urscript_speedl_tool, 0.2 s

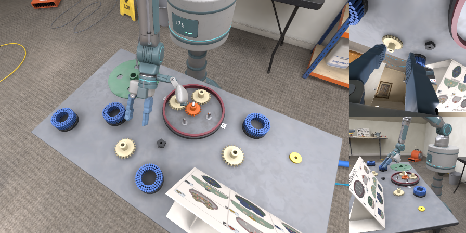R -147 596 335, -19 75 -64, 96 -1 -30, 51. Base. Camera 694, -4 86 51, 100 5 0

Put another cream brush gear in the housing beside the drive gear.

speedl(in_tool([-0.114, -0.106, 0.147, 0.09, -0.03, 0.11]), a=5)
rq_move(109)
set_base([0.000, 0.000, 0.00])
